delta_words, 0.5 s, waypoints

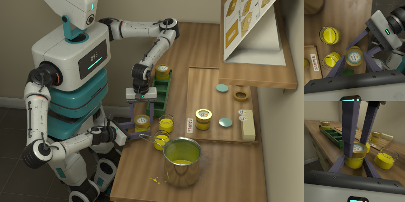R -55 1268 1426, 76 34 56, 60 0 -80, 65. L -56 1217 1426, 0 100 0, -100 0 -4, 70. Base. Camera 1290, -1 61 79, 100 1 0

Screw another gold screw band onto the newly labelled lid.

R right 0 tipaway 0 close 11 L down 2 cw 15 open 14 B500500500
